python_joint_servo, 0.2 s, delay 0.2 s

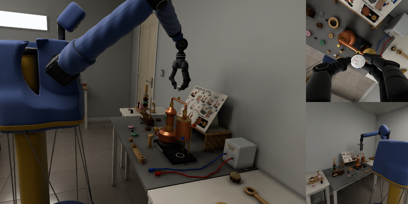R joints 136 30 -125 104 -72 33 -142, 750 -184 458, 3 -2 -100, 49 -87 3, 27, tips 0 -25 175, 15 26 178, -15 24 177. Torso joints 723. Base. Camera 142 -1334 656, 35 91 -23, 94 -34 7
arm.servo_j([2.369, 0.519, -2.186, 1.822, -1.254, 0.575, -2.474])
arm.gripper.move(0.027)
arm.move_thumb(0.000, -0.025, 0.175)
arm.move_index(0.015, 0.026, 0.178)
arm.move_middle(-0.015, 0.024, 0.177)
torso.move(0.723)
base.move(0.000, 0.000, 0.000)

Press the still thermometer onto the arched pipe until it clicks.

arm.servo_j([2.343, 0.519, -2.189, 1.823, -1.240, 0.551, -2.467])
arm.gripper.move(0.012)
arm.move_thumb(0.000, 0.014, 0.155)
arm.move_index(0.015, -0.010, 0.161)
arm.move_middle(-0.015, -0.009, 0.163)
